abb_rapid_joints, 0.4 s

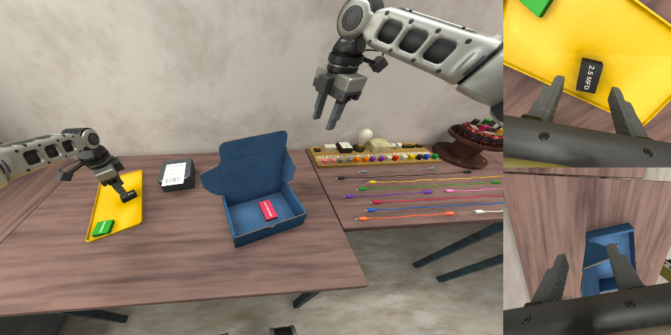R joints 100 40 -84 76 95 -102 -67, 525 -240 316, 2 2 -100, -97 -25 -2, 50. L joints 80 43 -103 44 99 -71 -54, 548 429 66, 0 0 -100, 81 58 0, 57. Torso joints 441. Base. Camera 122 -7 539, 72 -6 -69, -9 -100 0
T_ROB_R: MoveAbsJ [99.6,39.9,-84.3,76.4,94.7,-101.9,-66.9], vmax, fine, tool0;
T_ROB_R: g_MoveTo 49.9;
T_ROB_L: MoveAbsJ [79.7,43.0,-103.5,44.5,99.3,-70.5,-53.5], vmax, fine, tool0;
T_ROB_L: g_MoveTo 56.5;
Set_torso [441.4];
Set_base [0.0,0.0,0.0];

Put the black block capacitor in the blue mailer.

T_ROB_R: MoveAbsJ [99.6,40.0,-84.4,76.4,94.7,-101.9,-66.9], vmax, fine, tool0;
T_ROB_L: MoveAbsJ [73.9,38.2,-101.7,35.3,100.3,-67.6,-57.5], vmax, fine, tool0;
